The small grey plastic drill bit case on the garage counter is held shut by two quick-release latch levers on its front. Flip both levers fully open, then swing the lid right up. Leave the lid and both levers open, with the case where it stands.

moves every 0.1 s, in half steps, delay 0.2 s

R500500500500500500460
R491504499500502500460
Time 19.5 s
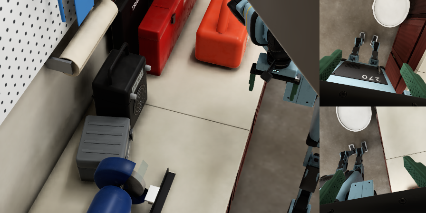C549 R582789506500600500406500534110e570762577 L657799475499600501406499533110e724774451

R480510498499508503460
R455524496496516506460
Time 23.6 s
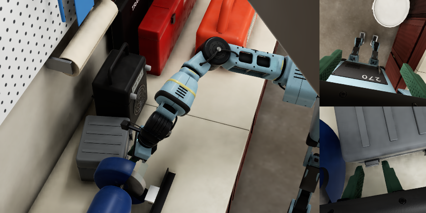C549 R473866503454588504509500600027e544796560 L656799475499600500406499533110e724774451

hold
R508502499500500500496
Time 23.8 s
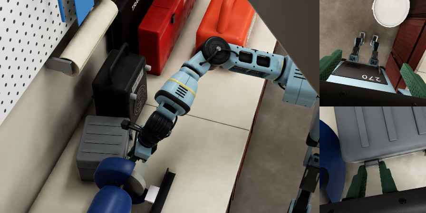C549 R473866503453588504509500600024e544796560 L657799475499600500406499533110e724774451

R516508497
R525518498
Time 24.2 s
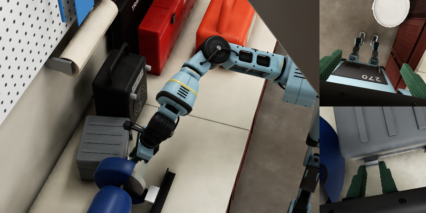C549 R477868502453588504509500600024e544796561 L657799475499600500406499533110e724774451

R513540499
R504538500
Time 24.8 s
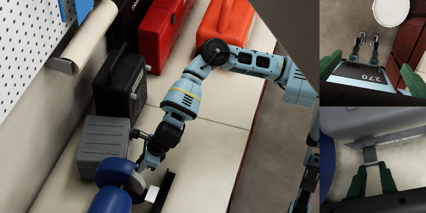C549 R480876502453588504509500600024e543798560 L657799475499600501406499533110e724774451

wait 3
R498504501501500497518
hold
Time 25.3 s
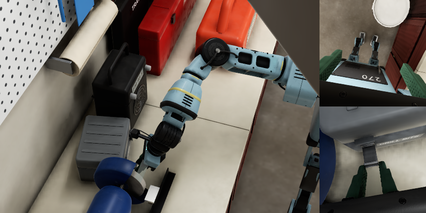C549 R480876502453588504509500600024e543798560 L657799475499600501406499533110e724774451

R498502501500500500500
R498496501
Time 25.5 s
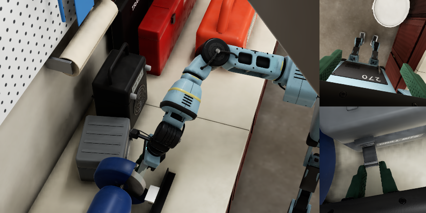C549 R480877502454588505509500600039e543798560 L657799475499600501406499533110e724774451

R500492500
R501488502
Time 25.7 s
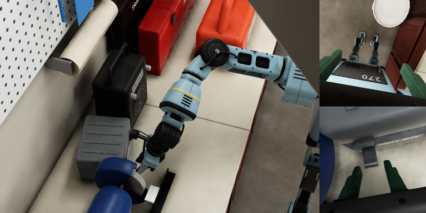C549 R480876502453588504509500600042e543798560 L657799475499600500406499533110e724774451

R504474505
R507462517
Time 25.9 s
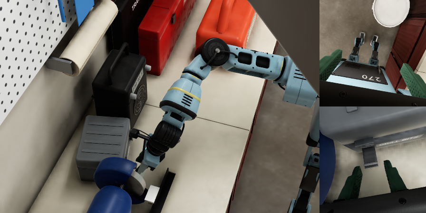C549 R480875502453588504509500600042e543797560 L657799475499600500406499533110e724774451

R508454538
R507454558e518468553
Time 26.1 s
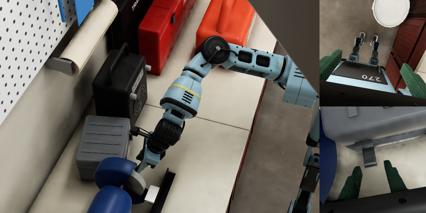C549 R481871503453588504509500600042e544796563 L656799475499600501406499533110e724774451

R504462575e527454554
R500470587e530460561
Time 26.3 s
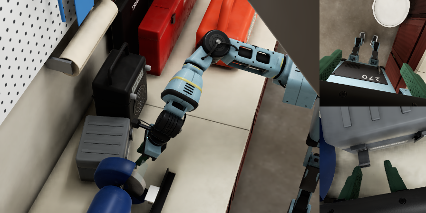C549 R482866509453588504508500600042e546793570 L657799475499600501406499533110e724774451

R492486593
R480500591
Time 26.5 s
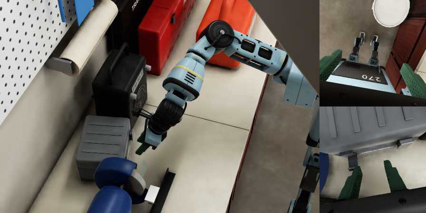C549 R482863519453588504508500600042e549789577 L657799475499600501406499533110e724774451

R476514565
R478520529500502500492
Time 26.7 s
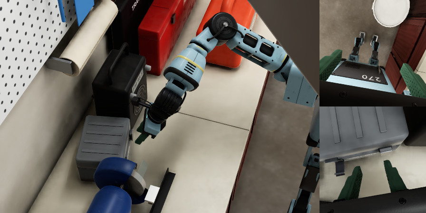C549 R479863530453588504508500600042e552787583 L657799475499600501406499533110e724774451

R483518507
R491510499
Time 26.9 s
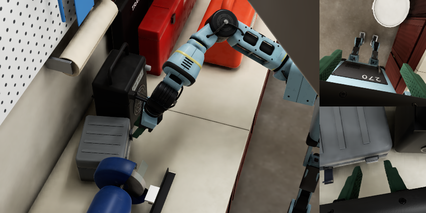C549 R477865532453588504509501600041e552788584 L657799475499600501406499533110e724774451

R496502500
hold
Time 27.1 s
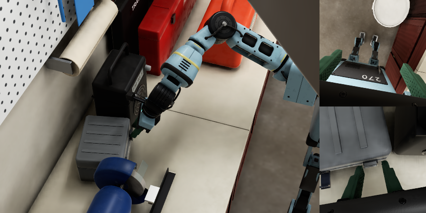C549 R476866532453588504509500600034e551789583 L656799475499600501406499533110e724774451

hold
R500502500500500500487
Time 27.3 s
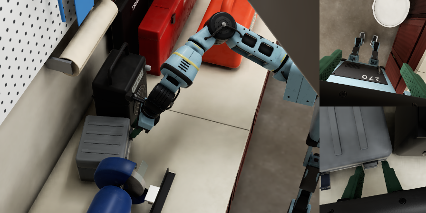C549 R476866533453588504509500600034e551789583 L657799475499600500406499533110e724774451

hold
hold
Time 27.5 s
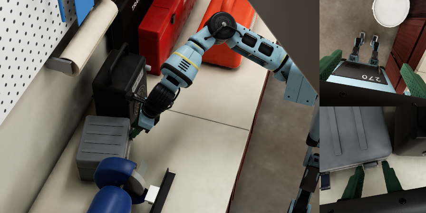C549 R476866532453588504509500600026e551789583 L657799475499600500406499533110e724774451

R501500502
hold
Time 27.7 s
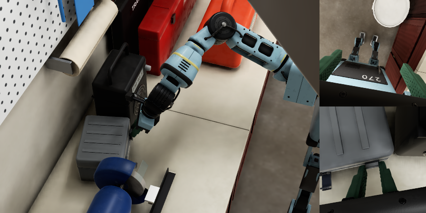C549 R476866532453588504509500600024e551789583 L656799475499600501406499533110e724774451

R501500502502500499496
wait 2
R509504501
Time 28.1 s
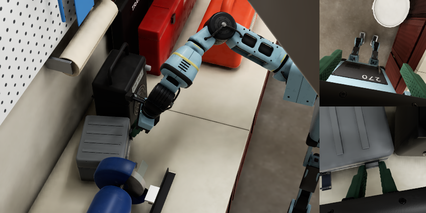C549 R476866532453588504509500600024e551790583 L657799475499600501406499533110e724774451

R517508499
R526518500
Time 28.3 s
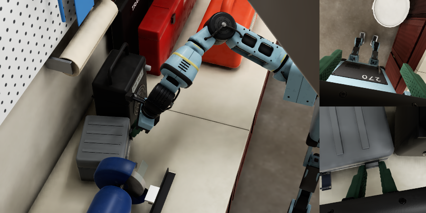C549 R476866532453588504509500600024e551789583 L656799475499600501406499533110e724774451

R528526499
R522536499
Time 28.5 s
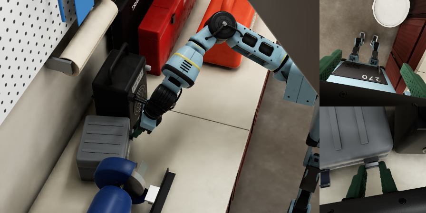C549 R479868532453588504508500600024e551788584 L657799475499600500406499533110e724774451

R513540501
R504538500
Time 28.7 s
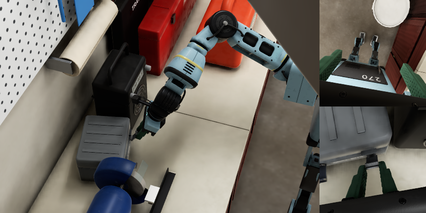C549 R482872532453588504508500600024e551788583 L657799475499600501406499533110e724774451

R498532501500500500506
R498518501
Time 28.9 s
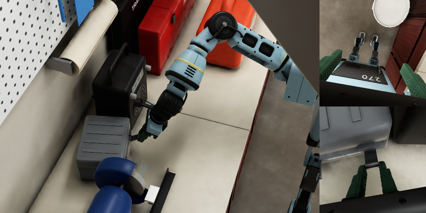C549 R483876532453588504509500600024e551789583 L657799475499600501406499533110e724774451

hold
hold
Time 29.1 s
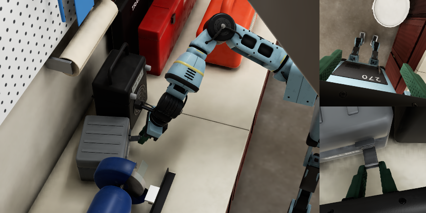C549 R483876532452588504508500600024e550790583 L657799475499600500406499533110e724774451

hold
hold
R498508501501500497518
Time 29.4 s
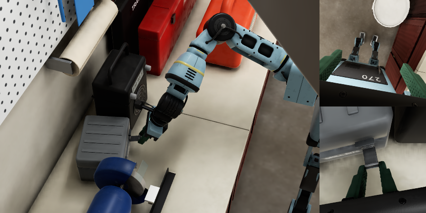C549 R483876532452588504508500600024e550790583 L657799475499600501406499533110e724774451

hold
R497498499
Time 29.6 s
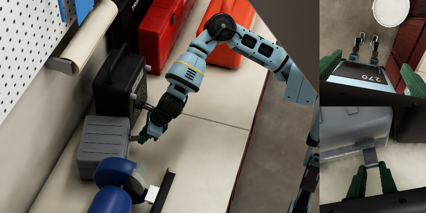C549 R483877532453588504508499600038e550790583 L657799475499600501406499533110e724774451

R502494499
R502490499
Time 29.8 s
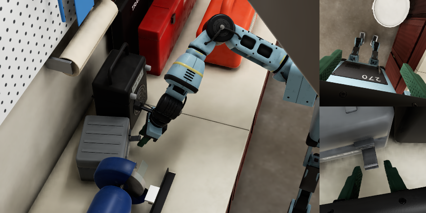C549 R482877532453588505508499600042e550790583 L656799475499600501406499533110e724774451

R497486499
R485472500
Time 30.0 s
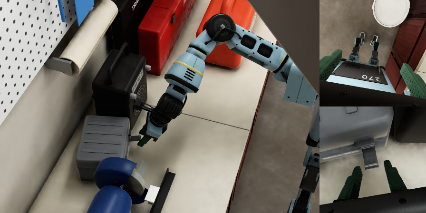C549 R483876532453588504508499600042e550790583 L657799475499600500406499533110e724774451

R474458500
R472466501
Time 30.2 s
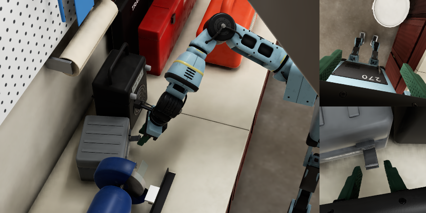C549 R481873532453588504508499600042e551789583 L656799475499600500406499533110e724774451

R475486502499500498496
R481500502
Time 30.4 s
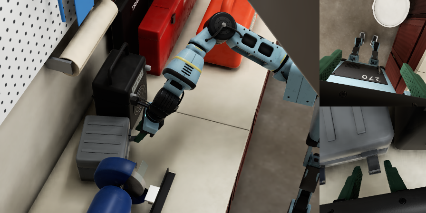C549 R478869532453588504509500600042e551789583 L657799475499600500406499533110e724774451

R487502501
hold
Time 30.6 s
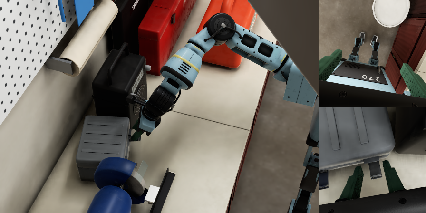C549 R476869532454589504509500600038e550791583 L657799475499600500406499533110e724774451

hold
R500500500501500502487
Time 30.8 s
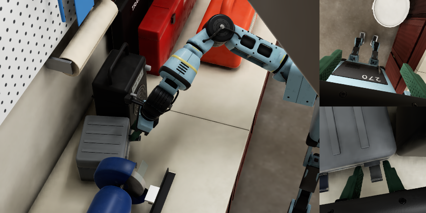C549 R475869532454589504509500600038e550791582 L656799475499600500406499533110e724774451

R500500500
hold
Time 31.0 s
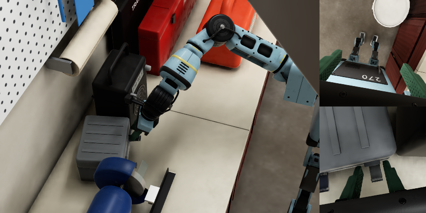C549 R475869532453588505509499600027e550791582 L657799475499600500406499533110e724774451

hold
R500500500500500500496
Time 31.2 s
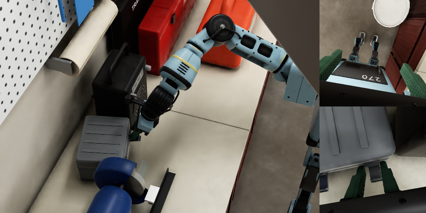C549 R475869532453588505509499600028e550791582 L657799475499600500406499533110e724774451

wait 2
R499490498
R497476499498500501500
R494452501500500504500
